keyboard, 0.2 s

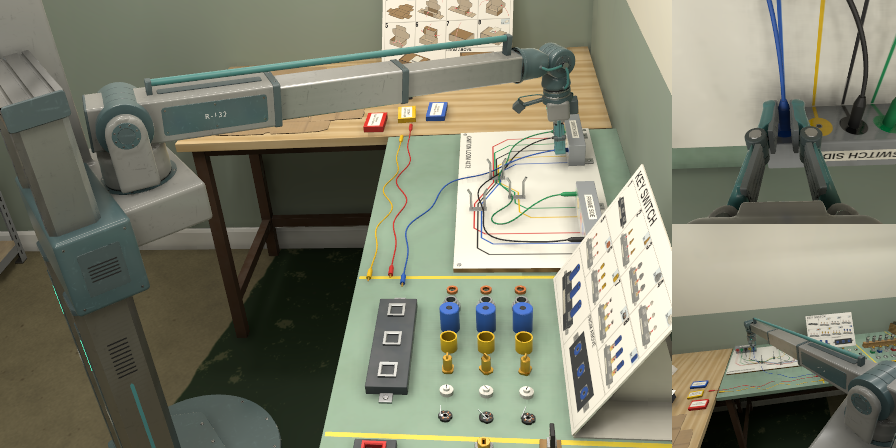R 447 946 1773, 7 100 -1, 16 0 99, 11. Base. Camera 1005, -6 53 85, 99 12 0

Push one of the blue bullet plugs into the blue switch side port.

> z8
